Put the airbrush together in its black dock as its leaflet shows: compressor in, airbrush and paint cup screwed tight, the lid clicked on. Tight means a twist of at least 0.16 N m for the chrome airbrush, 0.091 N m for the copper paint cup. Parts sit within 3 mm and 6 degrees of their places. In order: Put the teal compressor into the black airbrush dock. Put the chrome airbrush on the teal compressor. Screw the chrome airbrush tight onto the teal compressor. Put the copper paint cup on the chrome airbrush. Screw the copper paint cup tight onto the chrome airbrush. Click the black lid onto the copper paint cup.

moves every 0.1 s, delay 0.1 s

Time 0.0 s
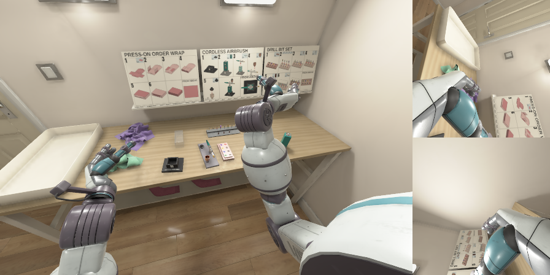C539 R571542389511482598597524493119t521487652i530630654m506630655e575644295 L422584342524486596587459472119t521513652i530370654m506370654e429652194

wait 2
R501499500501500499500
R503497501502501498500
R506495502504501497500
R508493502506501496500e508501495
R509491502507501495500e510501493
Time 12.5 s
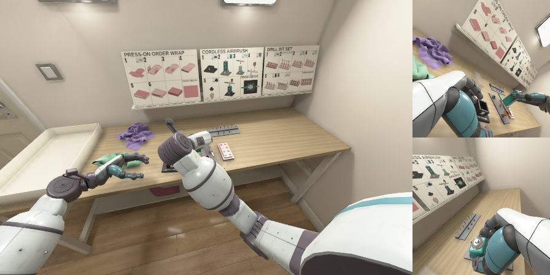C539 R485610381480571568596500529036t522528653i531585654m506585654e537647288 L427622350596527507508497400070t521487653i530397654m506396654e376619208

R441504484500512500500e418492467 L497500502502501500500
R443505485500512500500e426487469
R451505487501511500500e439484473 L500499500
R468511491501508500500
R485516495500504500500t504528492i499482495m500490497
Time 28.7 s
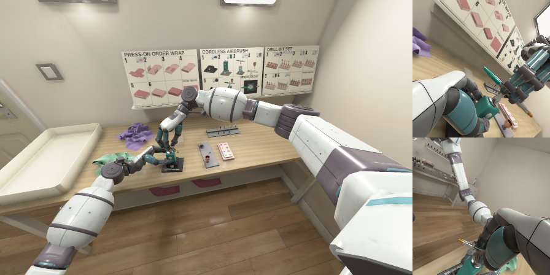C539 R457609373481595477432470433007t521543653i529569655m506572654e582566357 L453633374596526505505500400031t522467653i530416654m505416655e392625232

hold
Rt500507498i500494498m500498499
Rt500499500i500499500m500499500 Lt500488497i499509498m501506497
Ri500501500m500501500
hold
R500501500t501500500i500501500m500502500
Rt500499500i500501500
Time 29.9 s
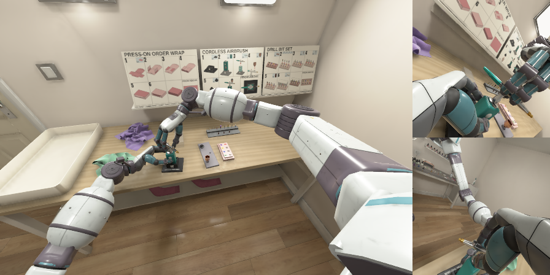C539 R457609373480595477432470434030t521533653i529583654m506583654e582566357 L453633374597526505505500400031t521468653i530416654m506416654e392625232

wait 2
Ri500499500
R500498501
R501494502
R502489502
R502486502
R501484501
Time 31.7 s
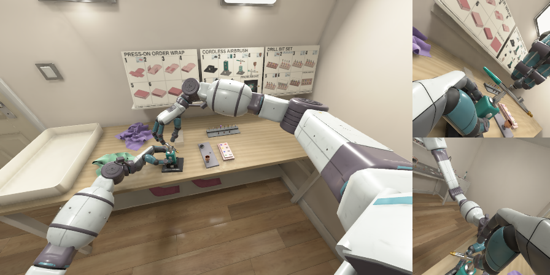C539 R454600372484598484411479459022t522537653i529579655m506580654e589557357 L453633374597526505505500400031t521468653i530416654m506416654e392625232

R487499491503534493500t500504500i500495500m500496500e515474499
R487501491503531493500t500504500i500495500m500496500
R488500491503529494500t500504500i500495500m500496500
R487499491503529493500t500504500i500495500m500496500
R487501491503529493500t500504500i500495500m500496500e485497505
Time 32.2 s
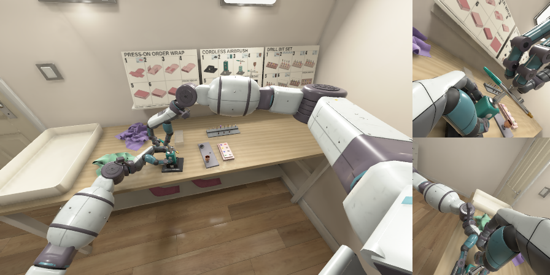C539 R449600368492600494401492507011t522542653i529572655m506574654e591546358 L453633374597526505505500400031t521468653i530417654m506416654e392625232

R486508495503527494500t499504500i500495500m500496500e480508505
R486518500503524495500t499504500i500495500m500496500
R489521507503515496500t500504500m500495500
R492519514502506498500t500504500m500495500 Lt502487497m500505499
R499512526501502500500m500499500
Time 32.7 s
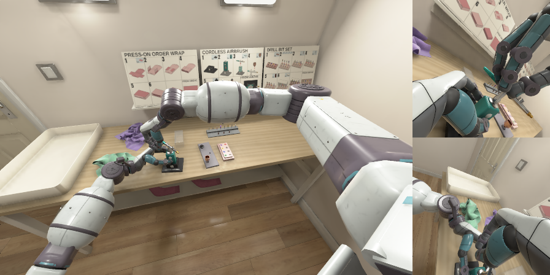C539 R443607369500600499410501544000t521548653i529565655m506568654e582550360 L453633374597526505505500400031t521468653i530416654m506416654e392625232

R506505536t500504499i500496499m500500499
R517500537501502500500t501509497i500493497m500498499e514496497
R528500531t501513495i500490496m500496498e522494495
R537499517500502500500t501513495
R543501504500502500500
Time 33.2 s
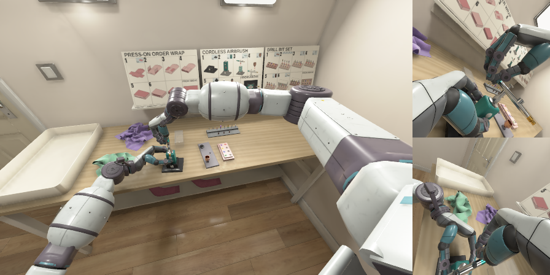C539 R451609385501600500411501546000t521552652i530564655m506564653e590549358 L453633374597526505505500400031t522467653i530416655m506415654e392626232

R540500488500502501500
R534500475500502500500i499490496
R521500464500502500500e524497490
R508500459500502499500
R492500459499502499500
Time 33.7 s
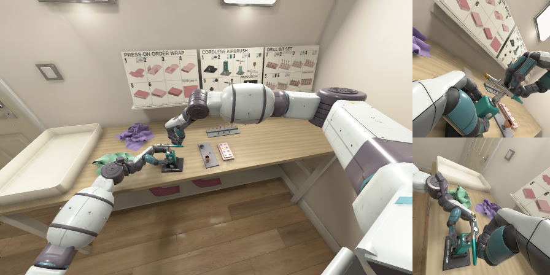C539 R467609374499600500413499549000t521552652i530565655m506564652e605549352 L453633374596526505505500400031t521467653i530416655m506415654e392625232

R479500464
R467501474499502500500
R460501485e458503515
R458501501500502499500
R460501515
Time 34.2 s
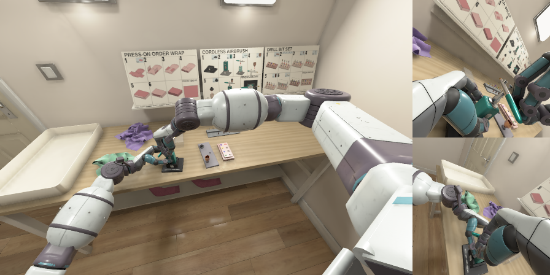C539 R453609361500600499415500552000t521552652i530564655m506563652e589551358 L453633374597526505505500400031t521467653i530416655m506415654e392625232

R469500529500502500500
R481499538e482500504
R498500541501502501500e497497501
R511500540501502501500e510496498
R526500533501502501500e523497495
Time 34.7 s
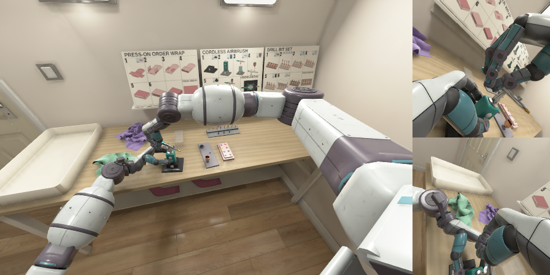C539 R443610377501600499417501555000t521552652i530565655m506563652e581551360 L453633374597526505505500400031t522467653i530416655m506415654e392625232

R535499524501502501500e532497492
R541501509500502500500i499489496e538498489
R542500495500502500500i499490496e539497487
R536500479500502500500
R528501468500502500500i500490496
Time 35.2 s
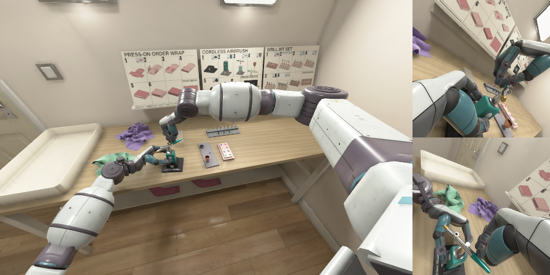C539 R462609383500600500419500558000t520552652i529565655m506563652e600549354 L453633374596526505505500400031t522467653i530416655m506415654e392625232

R513500461500502500500
R499500458499502499500
R483500461499502499500e483502507
R471500469e469502512
R462500482500501499500e459503515
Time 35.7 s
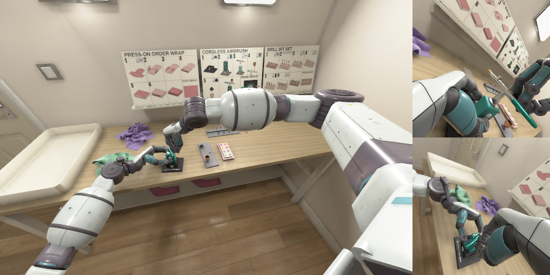C539 R463609364499600500421500561000t521552652i530564655m506563652e598551355 L453633374596526505505500400031t521467653i530416655m506415654e392625232

R458501494500502499500e455505515
R459500510500502500500e458503512
R464501523500502500500e465502509
R477500535500502500500e478500505
R490501540e491499502
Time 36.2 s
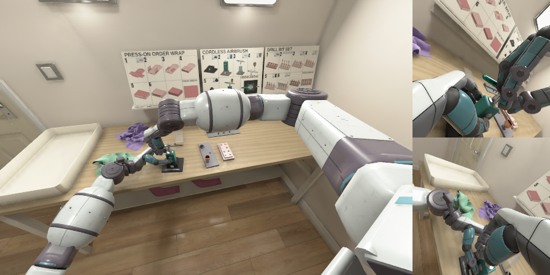C539 R444610367501600499423501564000t521552652i530564655m506563652e579552360 L453633374597526505505500400031t522467653i530416655m506415654e392625232

R507500541500502501500e507498499
R520500537501502501500e519499496
R532499528501502501500e530498493
R539498516501502501500i499489496e537497490 Lt500489498m500506498
R542500499500502500500i499490496e540498488
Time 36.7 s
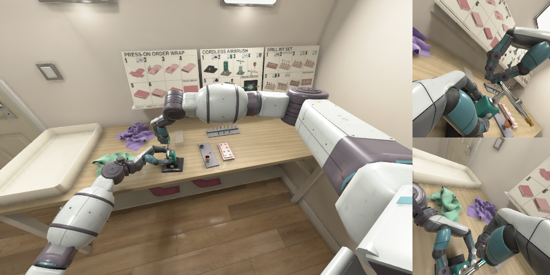C540 R451610385500600500425500566000t521552652i530564655m506563652e589551358 L453633374597526505505500400031t522467653i530416655m506415654e392625232

R539501485500502500500e539498487
R530501472500502500500e530497489
R520501464500502500500
R504500459499502499500
R491500459499502499500
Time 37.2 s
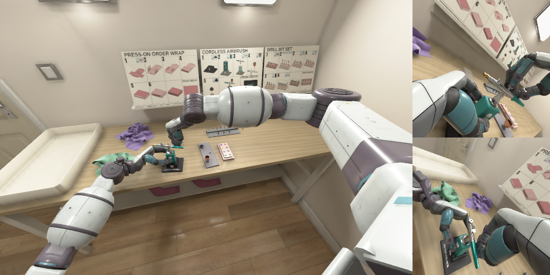C539 R467610374499600500428499569000t520552652i530564655m506563652e602551353 L453633374596526505505500400031t521468653i530417654m506416654e392625232

R475500466 Lt502487497
R467500475500502499500e463505513
R474500486e470500511
R489500495
hold
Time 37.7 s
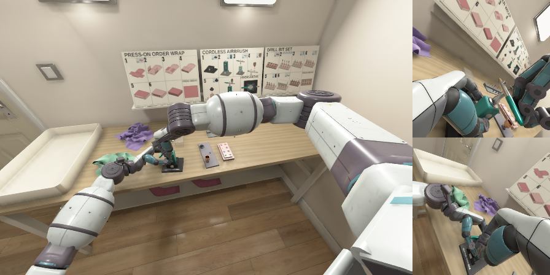C539 R456610360500600500430500571000t520552652i530564655m506563652e590552357 L453633374597526505505500400031t522468653i530417655m506416654e392625232

R501500500
R500499500i499491496
R500492500t502504498i500496498m500504501
R502483501500499500500t501492500i500511501m500512502
R503476507500496500500t501481502i500514501m500519503
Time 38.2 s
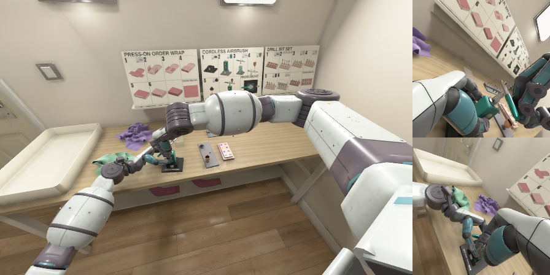C539 R456607360500600500430500571000t521552652i530565654m506565653e591551357 L453633374597526505505500400031t522468653i530416655m506416654e392625232

R502474514500492500500t501481502m500515501
R498480522499486500500t500488501i500510500
R495490526499482500500i500506499e506491499
R494496526500483501500m500501500e503494499
R495497521500487501500
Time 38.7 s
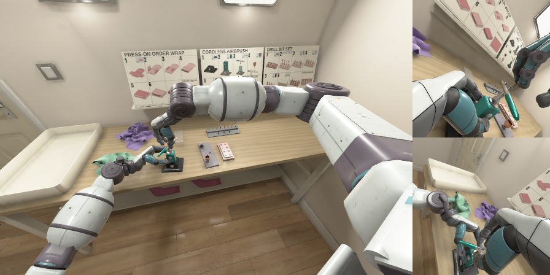C539 R456598370501600500416501554029t521533653i530582655m506583654e593546357 L453633374597526505505500400031t522468653i530416655m506416654e392625232

R498499512500492501500
R499500505
R500499501500499500500
hold
hold
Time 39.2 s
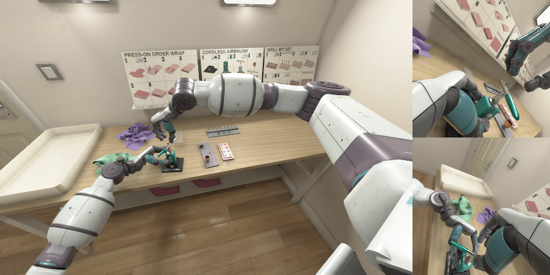C539 R455598374500600500411500545030t521533653i530583654m506583654e593546357 L453633374597526505505500400031t522468653i530416655m506416654e392625232

hold
R500509499
R500517498
R500520498
R499517499
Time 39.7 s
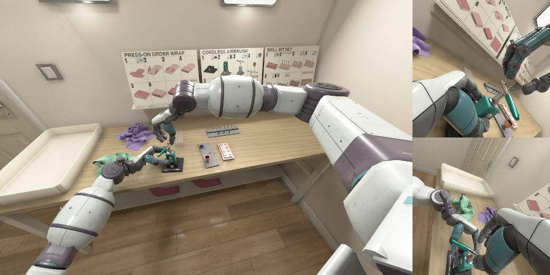C539 R455602374500600500411500545030t521533653i530583654m506583654e593549357 L453633374597526505505500400031t522468653i530416655m506416654e392626232

R500514499
R500510500
R500509500
R500509500
R500506500
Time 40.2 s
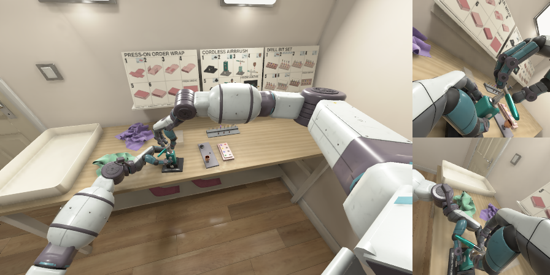C539 R455609374500600500411500545030t521533653i530583654m506583654e593552357 L453633374596526505505500400031t522468653i530416655m506416654e392626232

hold
hold
Rt500502500i500499500m500499500 Lt500485496i500511497m500506498
Rt500505500i500496500m500495500 Lt501476493i500517495m500509497
Rt500505500 Lt502474492i500518495m501510497
Rt500505500i500496500m500495500 Lt502473492i500519495m501511497
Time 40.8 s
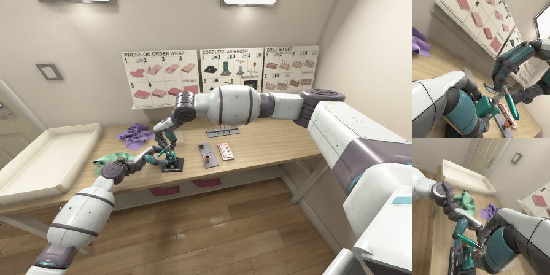C539 R455610374500600500411500545022t522537653i530580654m506579654e593552357 L453633374597526505505500400030t521467653i530417654m506416654e392626232

Rt500504500i500496500m500495500
Rt500504500i500496500m500495500
Rt500504500i500496500m500495500
Rt500504500i500496500m500495500
Rt500504500i500496500m500499500
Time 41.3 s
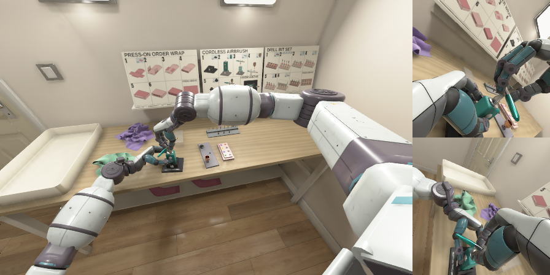C539 R455610374500600500411500545010t522542653i530574654m506573655e593552357 L453633374596526505505500400030t521467653i530417655m506416655e392625232

Rt500499500i500495500
Rt500505499i500498499m500497499
Rt501515495i500492497m501493498
Rt502526490i500486494m501490496
Rt503528489i499483493m501490495
Rm500489495
R500499500500503500500e500497501
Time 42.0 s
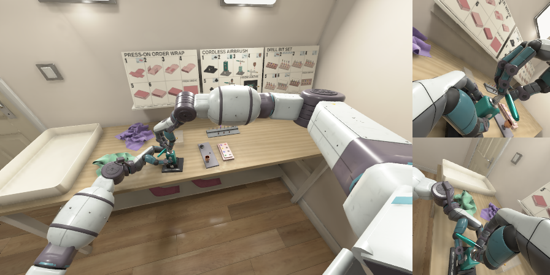C539 R455610374500600500411500545006t522545653i529571654m506571654e593552357 L453633374596526505505500400030t521467653i530417655m506416655e392625232

R500499500500516500500e495499502
R500500500500530500500
R499500499500538500500
R499500500501540499500e472506507
R499500500501540499500
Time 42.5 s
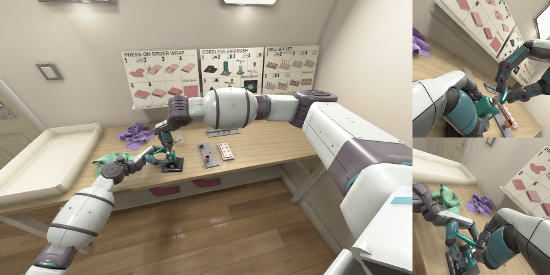C539 R454610374499600499443501582006t522545653i529572654m505571654e586554358 L453633374596526505505500400030t521467653i530417655m506416655e392625232

R499500500501541499500e461503509
R499500500501541498500
R499499500501539498500
R499499500501534498500
R500499500500529498500e467503503
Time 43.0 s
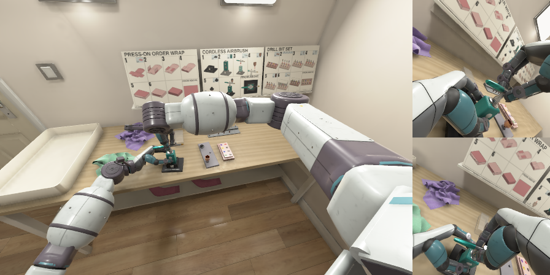C539 R454609374499600500508500600007t518545653i529570653m505574656e568557361 L453633374597526504505500400030t522467653i530417655m506416655e392625232

R501499500500526498500t507527490i500487495m501485494e470492503
R501499500500523499500e475481504
R500499500501515499500
Rt510527490m501483492
R500499499500502499500
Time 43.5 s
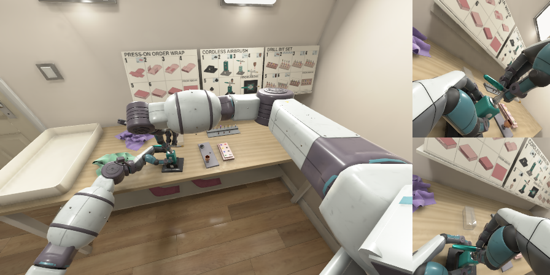C539 R454610374500600500538500593007t516544653i529568653m506576657e558553363 L454633374597526504505500400030t521467653i530417655m507416655e392625232

hold
Rt512527489i500490496m501482491
Lt503473492i499519494
R501499500500499500500t509521493i500492497m500486494e502493501
R501499500500489500500t503507498i500497499m500495498e510479502
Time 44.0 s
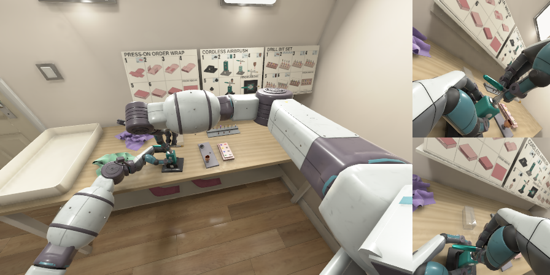C539 R454610374500600500537500593007t517544653i529568653m506576656e558552363 L453633374597526504504500400030t522467653i530417655m507416655e392625232

R501499500500478500500t499500500i499500500m499500500e521476501
R501499499499471500500t499499500i499500500m500501500
R501498499499471500500i500500499m500502500
R501495499500481501500t499500499i500500499m500503500
R500490499500492501500t500498499i500501499m500504500e510493499
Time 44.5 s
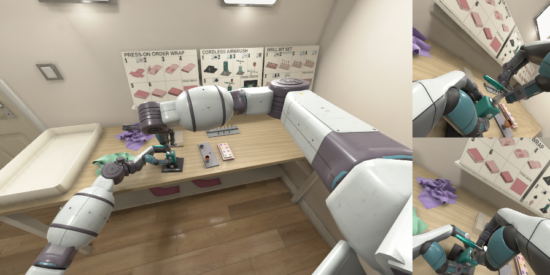C539 R454609374501600500496500600013t517542653i529572654m506578656e569545363 L453633374596526505505500400030t522467653i530417655m506416655e392625232

R500483500t501494500i500506500m500505500e504489500
R501478500499497500500t503490501i501512501m500506499e506487500 L500500500
R510478501499486500500t504489501i501514502m500507499e526495496
R520481502500474501500t503489501i501513501m500508499
R529488503500465501500t502493500m500506499
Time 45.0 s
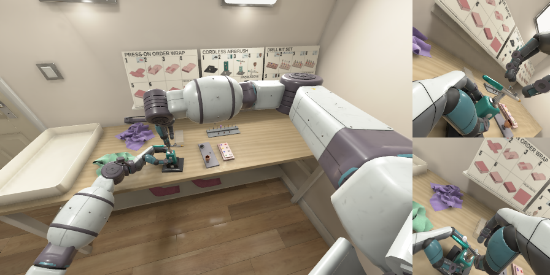C539 R458599375501600500476500597037t520529653i530587655m506587655e580541361 L453633374597526505505500400030t522467653i530417655m506416655e392625232

R532494503499461501500i500503500
R534499504499460501500e567498476
R535502504499461502500e561497474
R534505504499463502500e552499475
R533507504499465502500e540500478
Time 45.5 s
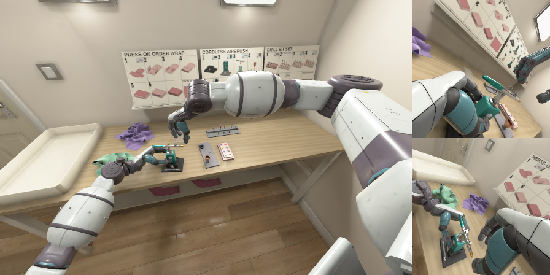C539 R475598376501600500419500559044t521526653i530590655m506590654e611540350 L453633374596526505505500400030t522467653i530417655m506416655e392625232

R531509505499467501500
R530512504499468501500
R529515504499469501500
R528518504499469501500
R528521504499468500500
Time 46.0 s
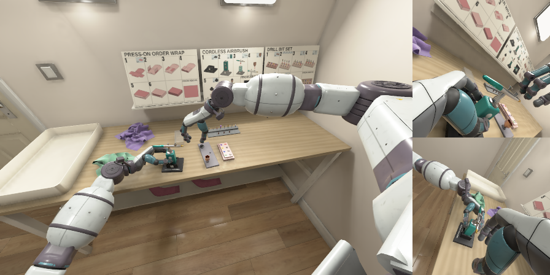C539 R490604378500600501400500506044t521526653i530590655m506591654e623542342 L453633374596526505505500400030t522467653i530417655m506416655e392625232

R527525504499467500500
R527531503499465500500e494511503
R522531502499470499500
R515527502499479499500
R508519500499489499500
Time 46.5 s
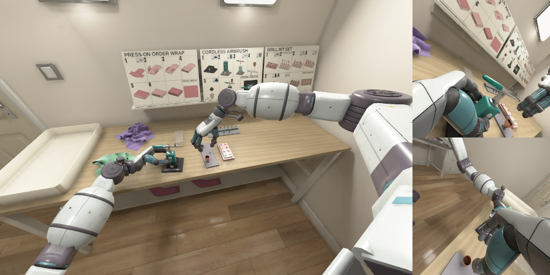C539 R502619379499600500411500454044t521526653i530590655m506591654e621548343 L453633374596526505505500400030t522467653i530417655m506416655e392625232

R503510500499495499500
R501503500
hold
R500501500
hold
Rt500501500i500499500
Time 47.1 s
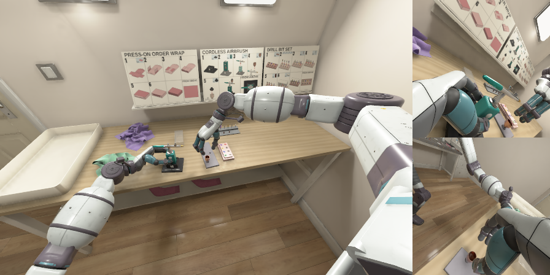C539 R503621380500600499413500450044t521526653i530590655m506591654e620549344 L453633374596526505505500400030t522467653i530417655m506416655e392625232

R500507500t500502500i500498500
R499517500t500506499i500496499m500498499
R498526500t500501500i500499500m500498500
R499528500e496507502
R500523500
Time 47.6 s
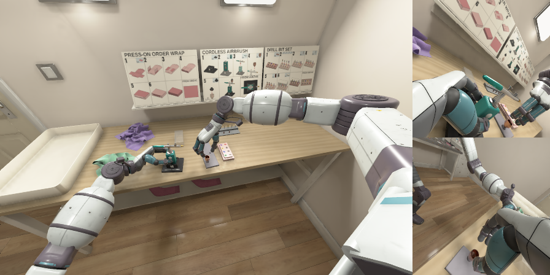C539 R502629380500600499413500450038t521529653i530587654m506589654e618552344 L453633374596526505505500400030t522467653i530417655m506416655e392626232

R501516500
R500511500
R500510499
R500508499
hold
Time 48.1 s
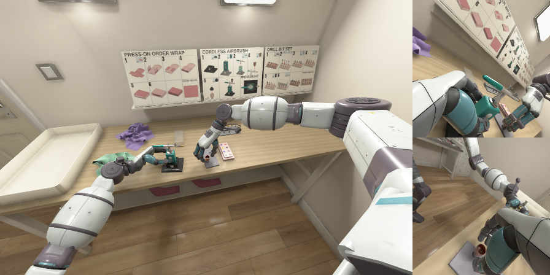C539 R503636379500600499413500450040t521528653i530588655m506589654e618554344 L453633374596526505505500400030t522467653i530417655m506416655e392625232

hold
Ri500499500
Rt500503500i500496500m500496500
Rt500504500i500494500m500495500
Rt500504500i500494500m500495500
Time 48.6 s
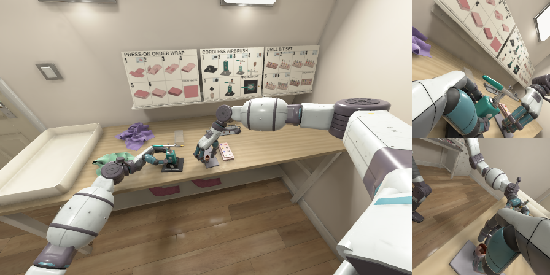C539 R503637379500600499413500450034t521530653i530584655m506585654e618554344 L453633374596526505505500400030t522467653i530417655m506416655e392625232

Rt500504500i500494500m500495500
Rt500504500i500494500m500495500
Rt500504500i500494500m500495500
Rt500504500i500494500m500495500
Rt500499500i500499500m500495500
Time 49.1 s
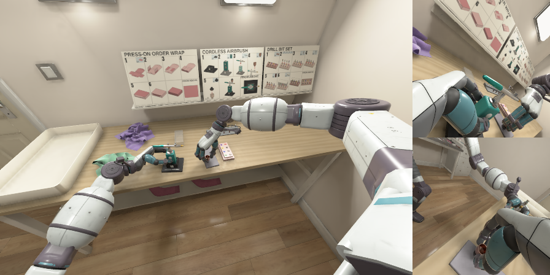C539 R503637379500600499413500450022t521535653i530576655m506578654e618554344 L453633374596526505505500400030t522467653i530417655m506416655e392625232

Rt500499500m500495500
Rm500495500
Rt500502500i500497499m500500499
Rt501509498i500493498m500499499
Rt501515496i500490497m500498498
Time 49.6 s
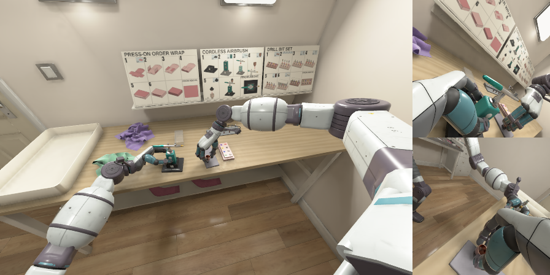C539 R503637379500600499413500450019t522535653i530575655m506574654e618554344 L453633374597526505505500400030t522467653i530417655m506416655e392625232

R500497500m500496499
R500492500t501512497
R499485500500498500500
R497479500500495500500
R493471500500489500500e490491507
